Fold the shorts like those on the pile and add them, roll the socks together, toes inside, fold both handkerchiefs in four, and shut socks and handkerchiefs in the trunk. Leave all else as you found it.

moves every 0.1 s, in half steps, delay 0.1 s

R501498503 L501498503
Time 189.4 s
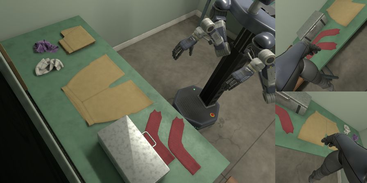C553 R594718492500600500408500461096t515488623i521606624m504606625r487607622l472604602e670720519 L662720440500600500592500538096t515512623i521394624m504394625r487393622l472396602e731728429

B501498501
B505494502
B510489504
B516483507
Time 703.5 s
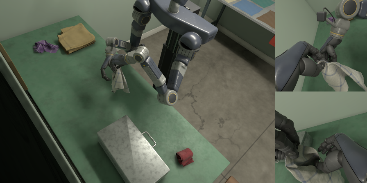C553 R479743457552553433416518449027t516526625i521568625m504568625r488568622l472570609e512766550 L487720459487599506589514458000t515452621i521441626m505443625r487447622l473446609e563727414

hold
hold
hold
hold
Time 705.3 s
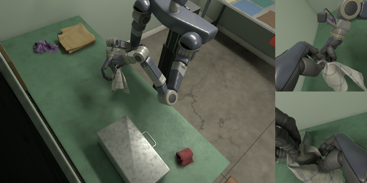C553 R480744457552553433416518449010t515535623i521560625m504561625r488559622l472561609e512766550 L487720459487599506589514458000t515452621i521441626m505443625r487447622l473446609e563727414

Rt503521491i500489496m500494498
R503498503i499490496m500495498
Rt502516493i499488496m500496499r500498500l500499500
R503500503t502516492l500498500
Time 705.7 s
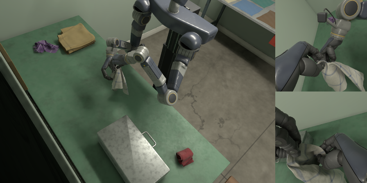C553 R480744457552553433416518449000t516546620i521556624m504555623r488556622l472558609e512766550 L487720459487599506589514458000t515452621i521441626m505443625r487447622l473446609e563727414

R503500503t503516492i499487495m500497499r500498500
Rt503517492i499486495m500496499r500498500l500497500
hold
Ri499485495r500498500
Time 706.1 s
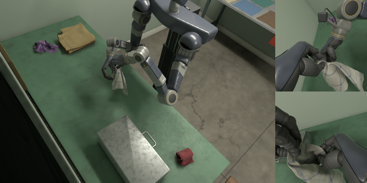C553 R480744457552553433416518449000t515547620i521556625m504554623r488553622l472555609e513766551 L487720459487599506589514458000t515452621i521441626m505443625r487447622l473446609e563727414

Rt503518491i498485494m501496498l500499500
Rm501495498
Ri498485494r500499500l500499500
hold
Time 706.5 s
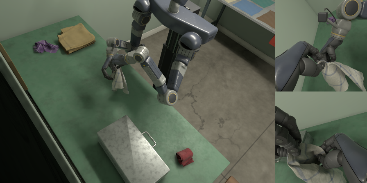C553 R480744457552553433416518449000t515547621i522556625m504553623r488552622l472553609e513766551 L487720459487599506589514458000t515452621i521441626m505443625r487447622l473446609e563727414

hold
R499496507499490507500 L505500507500504500500
R496494510499482513500t503519491 L508500515499506499500
R493492513499478516500 L509498517499506499500
R493492513498478517500r500499500l501499500 L509498517500506500500
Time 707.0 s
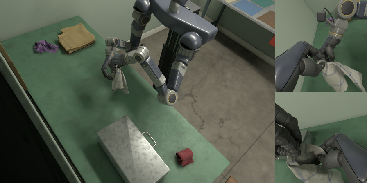C553 R480743458554555436419513443000t515547621i522555625m504553624r488551622l472553609e511766550 L488720460488599506588514456000t515452621i521441626m505443625r487447622l473446609e562727414

R495492512498478517500i498484493m500494497 L509500517500506500500
R496492510499478516500 L509500517499506499500
R496490510499478516500 L511498515499506499500
R495490509499478516500m501494498 L511498515500506500500
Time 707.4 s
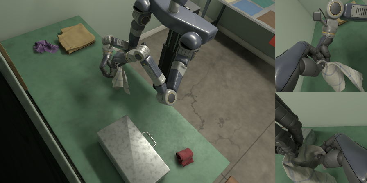C553 R479742460557561445428503430000t515548621i521556625m504554624r488550622l473552609e507765549 L490720463489599506586513452000t515452621i521441626m505443625r487447622l473446609e561727414

R498490509498478517500 L509498517500506500500
R498490509498478517500 L508500515500506500500
R498490509499478516500m500493497 L509500517500506500500
R499488507499478516500 L509498517499506499500
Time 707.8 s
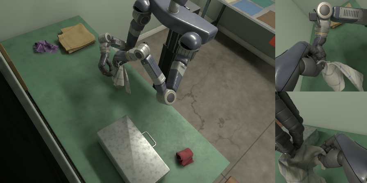C553 R477740462557568454441494419000t515548621i521556625m504554624r488550622l473552609e502763547 L491720466489599507584513448000t515452621i521441626m505443625r487447622l473446609e561727414

R497488506499478516500t504518491 L509498517499506499500
R497488506498478517500 L511498515500506500500
R499488507498478517500 L511500515500506500500
R499486507499480516500i499483493e467484497 L509500514500506500500
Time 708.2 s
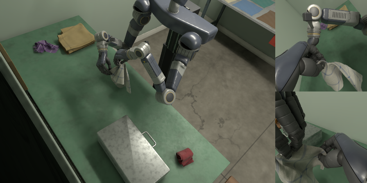C553 R476738464555575463457487411000t514549621i521556625m504554624r488550622l473552609e495761545 L493720469490599507582512444000t515452621i521441626m505443625r487447622l473446609e560727415

R500486506499480516500r500499500l500499500 L509500517499506499500
R500486506499478516500 L509498517499506499500
R502486504499478516500 L509498517500506500500e497494497
R503486503499478516500 L511498515500506500500
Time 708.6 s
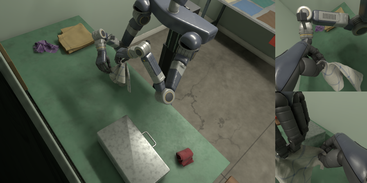C553 R476736465551581471473483405000t514549621i521556626m504554624r488549622l473551609e489757544 L495720473491599506579511440000t515452621i521441626m505443625r487447622l473446609e558726415

R506486503498478517500 L511498515500506500500
R506484503498478517500 L511498515500506500500
R506484503499478516500 L511500515499506499500
R506484503499478516500 L508500515500506497500
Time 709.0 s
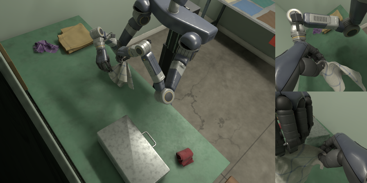C553 R476733466545587478492479403000t514549621i521555626m504554624r488549622l473551609e483754541 L497720476491599507576511436000t515452621i521441626m505443625r487447622l473446609e558726415

R504484504499478516500 L508500515501506499500
R507484504499478516500 L511498515500506500500
R507484504498478517500e472476498 L511498515500506500500
R509484505498478517500e466472507 L511498515499506499500
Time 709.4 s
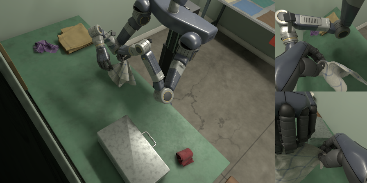C553 R477730467537591484511479403000t514549620i521555626m504554625r488549622l473551609e478750539 L498720479492599507574510433000t515452621i521441626m505443625r487447622l473446609e556726416

R507484504499480516500e464470510 L509500517499508499500
R509484505499478516500e464468510 L509500517500508500500
R509484505499478516500e465466509 L509500517500506500500
R510484504499478516500e466466510 L512498516500506500500
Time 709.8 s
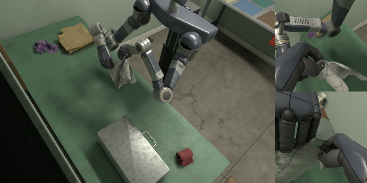C553 R478727468528595489530481406000t514550620i521555626m504554625r488549622l473551609e470743541 L500720482493600507570510429000t515452621i521441626m505443625r487447622l473446609e555725416

R512484505499478516500e466464510 L512498516500506500500
R510482507498480517500e466462510 L512498516500506500500
R512482505498480517500e469462510 L511500518499506499500
R512482505498478514500e471458508 L511500518499506499500
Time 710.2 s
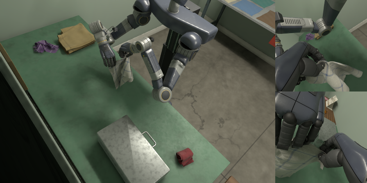C553 R480723469517598492547485413000t514550620i522555626m504554625r488549622l473551609e463736543 L502720485493600507567509426000t515452621i521441626m504443625r487447622l473446609e554725417

R513482507498478514500e472456507 L512498516500506500500
R512482505499480516500e473460508 L512498516501506499500
R509488502499488510500e485472502
hold
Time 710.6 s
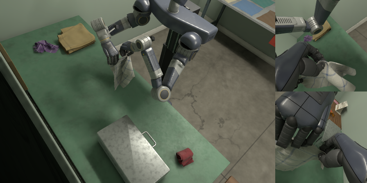C553 R482720471507600494562491422000t514550620i522555626m504554625r488549622l473551609e457726545 L503720488494600506564509424000t515452621i521441626m504443625r487447622l473446609e552724418

L504500504500502500500
hold
hold
hold
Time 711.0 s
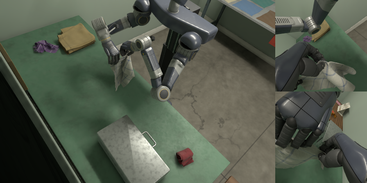C553 R482720471506600494564492423000t514550620i522555626m504554625r488549622l473551609e456725545 L503720488494600506563508423000t515452621i521441626m504443625r487447622l473446609e552724418

hold
hold
hold
hold
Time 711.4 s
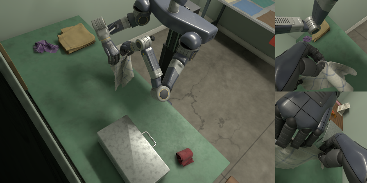C553 R482720471506600494564492423000t514550620i522555626m504554625r488549622l473551609e456725545 L503720488494600506563508423000t515452621i521441626m504443625r487447622l473446609e552724418

hold
hold
hold
hold
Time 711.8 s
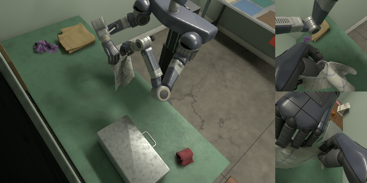C553 R482720471506600494564492423000t514550620i522555626m504554625r488549622l473551609e456725545 L503720488494600506563508423000t515452621i521441626m504443625r487447622l473446609e552724418

hold
hold
hold
hold
